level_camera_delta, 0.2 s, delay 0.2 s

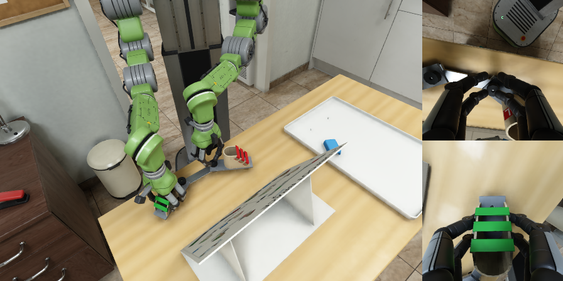R -199 680 410, 1 100 0, -89 1 46, 39, tips 19 -27 145, 18 28 145, -18 28 145, -18 -27 145. L -72 665 559, -1 100 -1, 72 1 70, 14, tips 18 15 147, 18 -15 147, -18 -15 147, -18 12 146. Base. Camera 713, -7 72 69, 100 10 0

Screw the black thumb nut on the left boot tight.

R499504500500500500485t500534484i499451472m499450471r499548473 L501503500501504500501t500500500i500500500m500500500r500507503 B500500500
